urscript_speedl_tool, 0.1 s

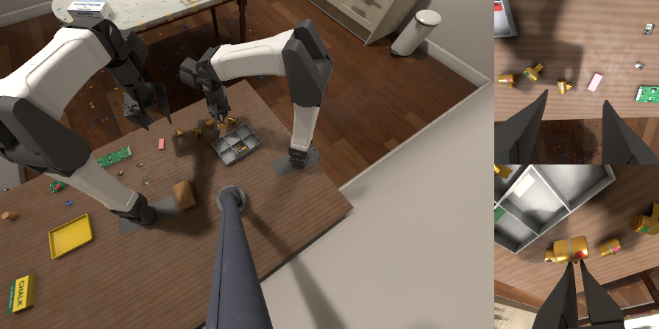R -103 550 408, -5 95 31, -99 1 -17, 11. L -297 466 325, 1 100 -4, -94 -1 -33, 75. Camera 619, 0 93 36, 100 0 0

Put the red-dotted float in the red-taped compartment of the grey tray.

speedl(in_tool([0.159, 0.079, -0.055, -0.32, 0.00, -1.02]), a=5) # right
rq_move(226) # right
speedl(in_tool([0.000, 0.000, 0.000, 0.00, 0.00, 0.00]), a=5) # left
rq_move(0) # left
